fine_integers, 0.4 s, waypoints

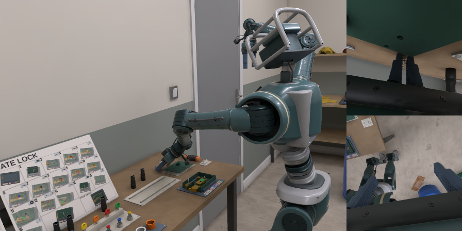R 311 -358 505, 0 0 -100, 0 -100 0, 110. L 641 61 12, 68 22 -70, -32 95 -1, 9. Base. Camera -288 1181 595, 58 -79 -21, -81 -58 -5
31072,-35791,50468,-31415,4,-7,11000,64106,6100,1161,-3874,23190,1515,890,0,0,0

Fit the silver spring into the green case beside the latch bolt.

31123,-35817,50447,-31411,4,0,11000,63987,6041,2563,-3869,23215,1487,701,19,-7,0
